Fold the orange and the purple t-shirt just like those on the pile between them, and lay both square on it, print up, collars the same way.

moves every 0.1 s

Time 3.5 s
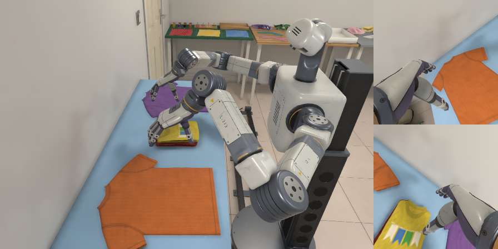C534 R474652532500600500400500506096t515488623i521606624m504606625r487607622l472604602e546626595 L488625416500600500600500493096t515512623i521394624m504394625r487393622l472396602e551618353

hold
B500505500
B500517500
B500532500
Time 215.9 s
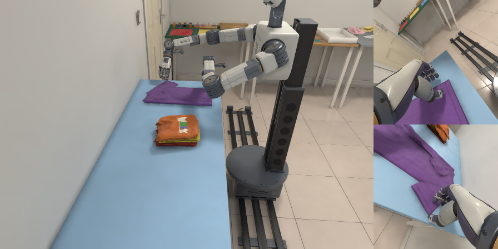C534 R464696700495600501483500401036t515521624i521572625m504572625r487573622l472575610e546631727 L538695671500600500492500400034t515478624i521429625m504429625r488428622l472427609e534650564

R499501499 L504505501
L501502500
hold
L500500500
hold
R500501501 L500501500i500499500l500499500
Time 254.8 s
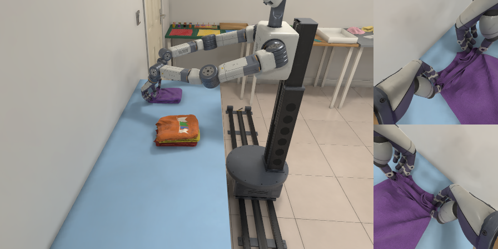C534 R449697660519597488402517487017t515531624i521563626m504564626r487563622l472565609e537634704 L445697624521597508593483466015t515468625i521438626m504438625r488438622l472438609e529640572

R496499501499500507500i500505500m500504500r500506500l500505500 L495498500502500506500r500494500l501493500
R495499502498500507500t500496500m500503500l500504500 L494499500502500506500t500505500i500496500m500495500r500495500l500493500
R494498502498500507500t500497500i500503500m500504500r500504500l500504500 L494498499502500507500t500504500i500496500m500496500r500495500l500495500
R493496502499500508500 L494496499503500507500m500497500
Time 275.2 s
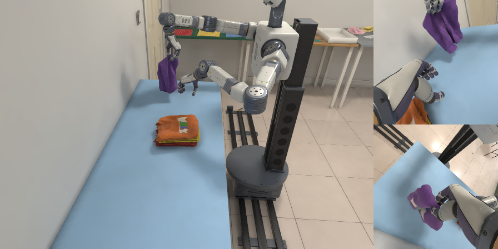C534 R473639643455589503589545494001t517542622i521558625m503557625r488553622l472554609e533601687 L502669587494599513585512449050t514485624i521421625m504420626r487420622l473419609e571635499

hold
hold
hold
hold
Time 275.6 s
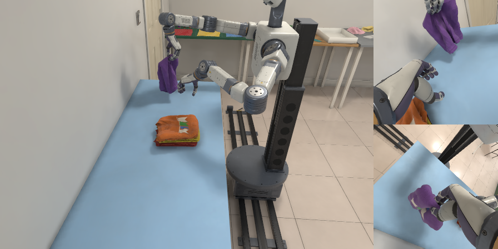C534 R473639643455589503589545494001t517542622i521558625m503557625r488553622l472554609e533601687 L502669587494599513585512449050t514485624i521421625m504420626r487420622l473419609e571635499

hold
hold
hold
hold
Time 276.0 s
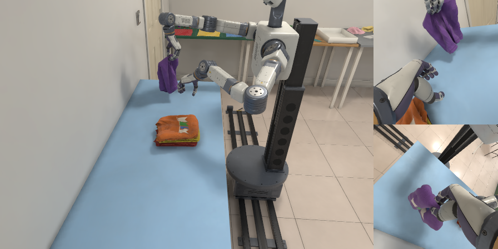C534 R473639643455589503589545494001t517542622i521558625m503557625r488553622l472554609e533601687 L502669587494599513585512449050t514485624i521421625m504420626r487420622l473419609e571635499

hold
hold
hold
hold
hold
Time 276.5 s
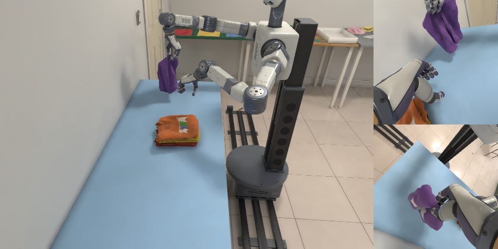C534 R473639643455589503589545494001t517542622i521558625m503557625r488553622l472554609e533600687 L502669587494599513585512449050t514485624i521421625m504420626r487420622l473419609e571635499

hold
hold
R497501500500499501500
R495502500
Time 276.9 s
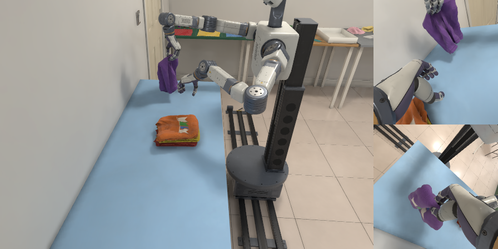C534 R472639643454589502589546495001t517542622i521558625m503557625r488553622l472554609e533601687 L502669587494599513585512449050t514485624i521421625m504420626r487420622l473419609e571635499

R492504501500498502500
R490505501500497503500
R488508501500496504500e499499496
R487510501500496505500
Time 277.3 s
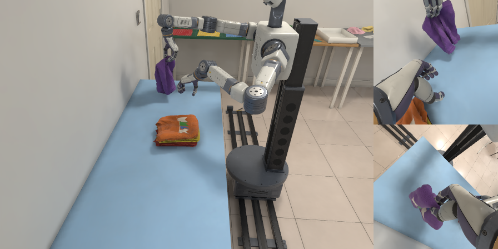C534 R467642643450587500587550499001t517542622i521558625m503557625r488553622l472554609e533601686 L502669587494599513585512449050t514485624i521421625m504420626r487420622l473419609e571635499

R488512501500496506500
R489514501500496506500
R490516501500496506500
R491516501500496506500
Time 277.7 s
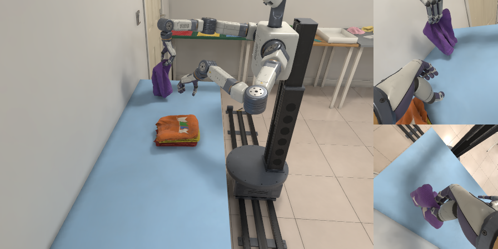C534 R463647643444583498583556503001t517542622i521558625m503557625r488553622l472554609e532603687 L502669587494599513585512449050t514485624i521421625m504420626r487420622l473419609e571635499

R495516501500496506500
R499515501499497505500
R506514500499497505500
R512513500499497504500
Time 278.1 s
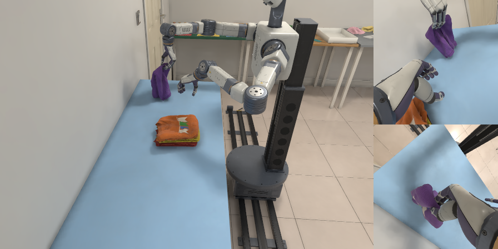C534 R463654643438578494578563507001t517542622i521558625m503557625r488553622l472554609e532607693 L502669587494599513585512449050t514485624i521421625m504420626r487420622l473419609e571635499

R517512500500498504500
R518511499500499503500e504504522
R517511499499499503500
R516510499499500503500
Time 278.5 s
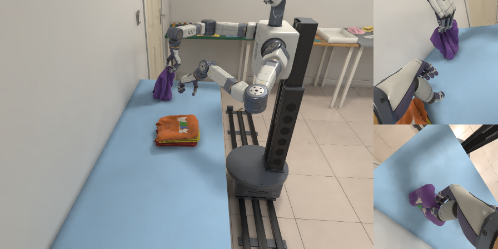C534 R470658643434575492574567508001t517542622i521558625m503557625r488553622l472554609e534609702 L502669587494599513585512449050t514485624i521421625m504420626r487420622l473419609e572634499

R516511499500500503500
R516510499500500502500 L500500500
R517510499499500502500
R516509499499500502500
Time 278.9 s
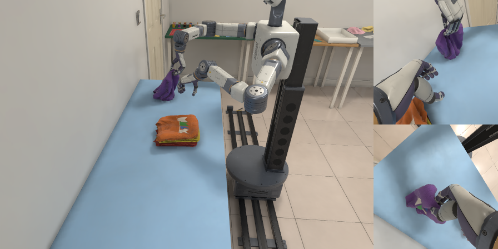C534 R476662642431572492572569507001t517542622i521558625m503557625r488553622l472554609e535612707 L502669587494599513585512449050t514485624i521421625m504420626r487420622l473419609e572634499

R516510499500500502500
R515510499500500502500
R515511499500500503500
R515511499e503503509
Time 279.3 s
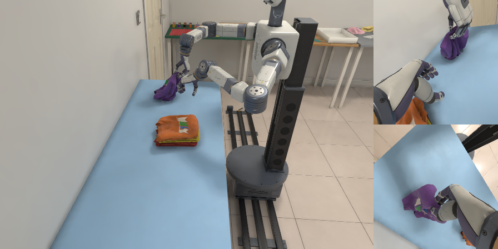C534 R483667642428569492569572507001t517542622i521558625m503557625r488553622l472554609e536615711 L502669587494599513585512449050t514485624i521421625m504420626r487420622l473419609e572634499

R514511499500500502500e503502509
R514511499500500503500 Le499499499
R514512499
R514513499499500502500
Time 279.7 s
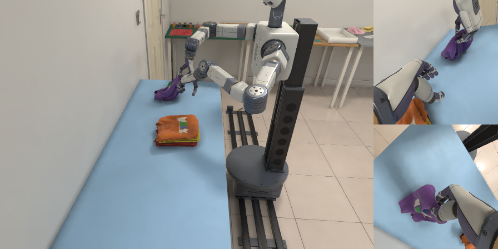C534 R488671641426567492567574507001t517542622i521558625m503557625r488553622l472554609e537616714 L502669587494599513585512449050t514485624i521421625m504420626r487420622l473419609e571634499

R513514500499500502500
R513514499500500503500
R513514499500500503500
R513513499500500503500
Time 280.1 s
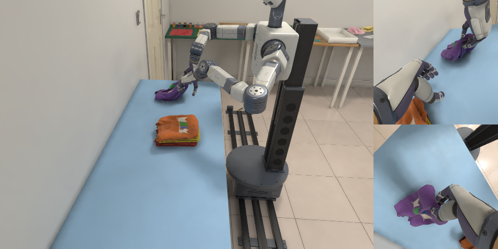C534 R493676641424564492564577507001t517542622i521557625m503557625r488553622l472554609e538619716 L502669587494599513585512449050t514485624i521421625m504420626r487420622l473419609e571634499

R513513500499500503500
R513514499
R513515499500500502500
R512514499500500503500
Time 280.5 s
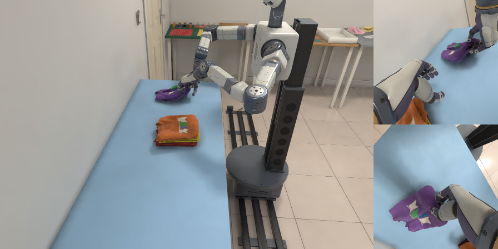C534 R498682641422561491561579506001t517542622i521557625m503557625r488553622l472554609e539623717 L502669587494599513585512449050t514485624i521421625m504420626r487420622l473419609e571634499

R512515500500501503500
R512515500500501503500
R511515499500501503500
R511515499499501503500
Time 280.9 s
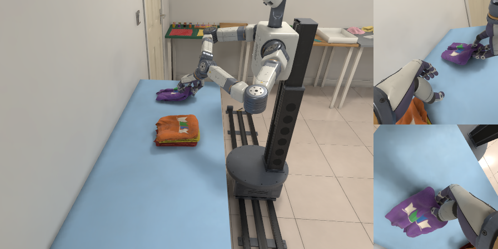C534 R503689641418557492557582505001t517542622i521557625m503557625r488553622l472554609e540627718 L502669587494599513585512449050t514485624i521421625m504420626r487420622l473419609e571634499

R512514499499502503500
R512514499500502503500
R512513499500501503500
R511511499500501503500
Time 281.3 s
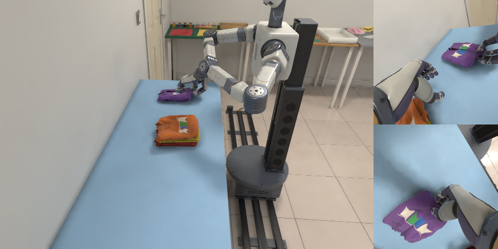C534 R508694640416553494553585504001t517542622i521557625m503557625r488553622l472554609e540631717 L502669587494599513585512449050t514485624i521421625m504420626r487420622l473419609e571634499

R510510499500502502500
R509509499500502502500
R507507499500501502500
R506505500500501502500
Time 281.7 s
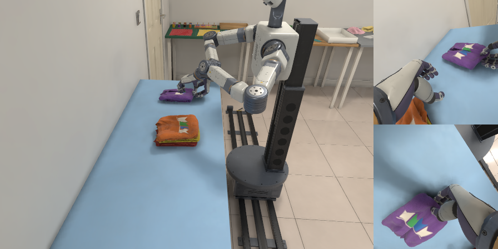C534 R511697640414551496551586502001t517542622i521557625m503557625r488553622l472554609e541634716 L502669587494599513585512449050t514485624i521421625m504420626r487420622l473419609e571634499

R505504500
R504503500500501501500
hold
hold
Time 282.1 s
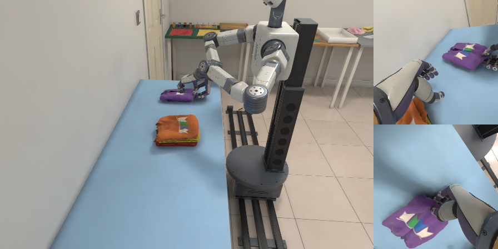C534 R513698640413550497550587502001t517542622i521557625m503557625r488553622l472554609e541635716 L502669587494599513585512449050t514485624i521421625m504420626r487420622l473419609e571634499

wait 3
R499498500t500508497m501497499l500501500
R498497500t499501500i500498499m501500500r500504500l500505500
R498497500t498493501i500502500m500503500r500507500l500506500
R499498500t498489502i500506501m500507501r500507499l499509500
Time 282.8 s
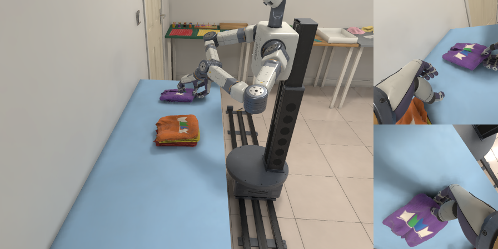C534 R512697640413550497550587502003t516540623i521558625m504558625r488556622l472558609e541635716 L502669587494599513585512449050t514485624i521421625m504420626r487420622l473419609e571634499

R499498500500500499500t498488501i500507500m500507500r500508500l500507500
R500497500500500498500t499492501i500506500m500506500r500507500l501507500
R501497500500500497500t500495500i500504500m500504500r500506500l501506500
R503497500500500497500t501495500i500505500m500505500r500506500l501507500
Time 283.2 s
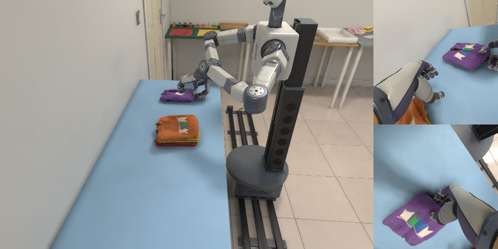C534 R512696640415552497552585502023t514528624i521565625m504566625r488565621l472567609e541634716 L502669587494599513585512449050t514485624i521421625m504420626r487420622l473419609e571634499

R505497500500500497500
R507497501500500496500t500496500i500504500m500504500r500505500l500504500
R509497501500500495500t500497500i500503500
R511497501500500495500t500497500i500503500m500503500r500503500l500503500
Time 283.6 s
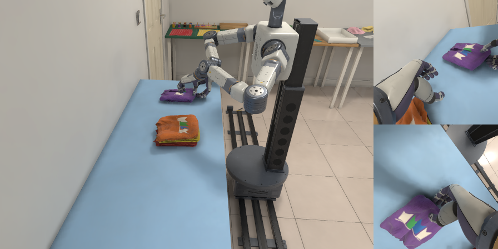C534 R515695640418557497557582502032t515523624i521570625m504571625r488571621l473573609e541633717 L502669587494599513585512449050t514485624i521421625m504420626r487420622l473419609e571634499

R511495501500501493500
R510493501501502492500
R507492501501504493500t500499500
R505493500500506494500t500499500i500501500m500501500r500501500l500501500
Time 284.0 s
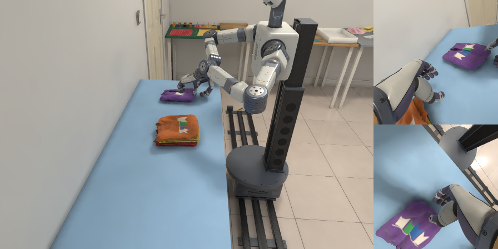C534 R519693641424565499564576501036t515522624i521572625m504573625r488573622l473575609e540632717 L502669587494599513585512449050t514485624i521421625m504420626r487420622l473419609e571634499

R504491500499509494500
R505490500499512493500t500499500i500501500r500501500
R504489500499513492500t500499500r500501500
R503489499499514491500t500498500i500501500m500501500r500501500l500501500
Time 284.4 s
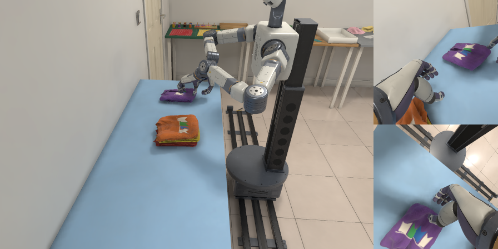C534 R522689641431572509571570489038t515521624i521573625m504574625r488574622l473576609e540631716 L502669587494599513585512449050t514485624i521421625m504420626r487420622l473419609e571634499

R502489500499514492500t500499500
R501490501498514492500t500499500i500501500r500501500l500501500
R500491502498515492500
R499491502498516493500t500499500i500501500m500501500r500501500l500501500
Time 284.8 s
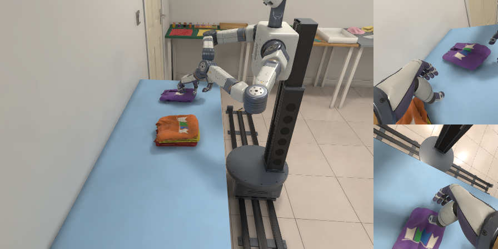C534 R523685642443580520575560473040t515519624i521574625m504574625r488575622l473577610e540631715 L502669587494599513585512449050t514485624i521421625m504420626r487420622l473419609e571634499

R498491502497516493500
R497491502497516493500t500499500i500501500r500501500l500501500
R497491503497517493500
R497491503496517493500t500499500m500501500r500501500l500501500
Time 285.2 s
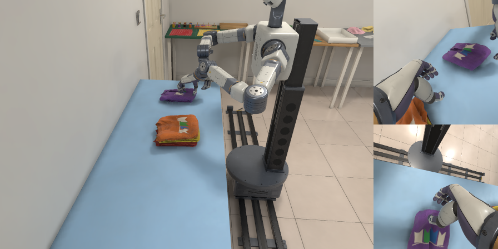C534 R522682643458586529572551453042t515519624i521575625m504575625r488576622l473578610e540631716 L502669587494599513585512449050t514485624i521421625m504420626r487420622l473419609e571634499

R496491503496517494500
R496492503496517494500t500499500i500501500
R497493503495518494500
R497494503495518494500t500499500r500501500l500501500e505500511
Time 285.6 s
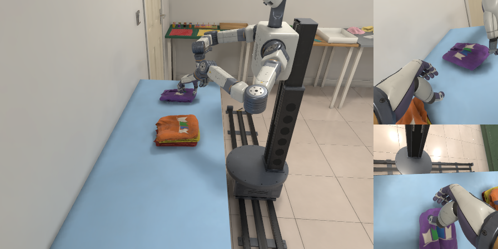C534 R522679644473591532562541433043t515518624i521576625m504576625r488576622l472578610e542632719 L502669587494599513585512449050t514485624i521421625m504420626r487420622l473419609e571634499

R496494504495518495500
R496495504495518495500m500501500
R497496504494518496500
R497497504494518496500t500499500i500501500
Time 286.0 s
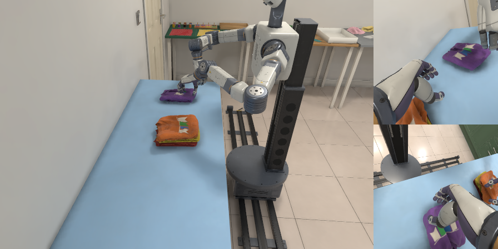C534 R521677645486594530547533418044t515517624i521576625m504577625r488577622l472579610e544632724 L502669587494599513585512449050t514485624i521421625m504420626r487420622l473419609e571634499

R497498504495518497500
R496499504495518497500r500501500l500501500
R496498504494518498500
R496498504494518498500m500501500
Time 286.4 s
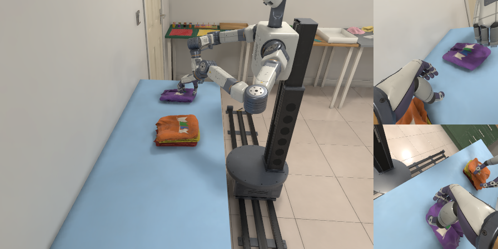C534 R520676647499597524522523405046t514517624i521577625m504577625r488578622l472580610e548634729 L502669587494599513585512449050t514485624i521421625m504420626r487420622l473419609e571634499

R497499505494519498500
R497499504494519499500
R497499504494519499500
R497499504494518500500t501499500i500501500l500501500e513501515
